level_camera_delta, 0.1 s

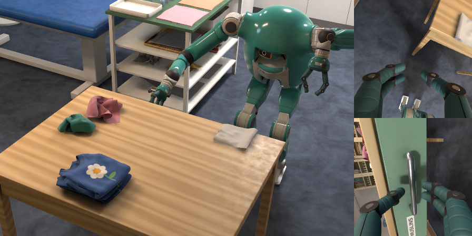R -91 1269 2008, -42 31 -86, 15 95 27, 32, tips 0 -25 145, 12 24 146, -12 24 147. L 609 1058 1851, -19 91 -37, -98 -14 15, 30, tips 0 24 145, 12 -23 147, -12 -23 147. Base. Camera 1978, 1 55 84, 100 -2 0

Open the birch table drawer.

R494503489500500500498t500501500i500499500m500499500 L500500500500500500501t500501500i500499500m500500500
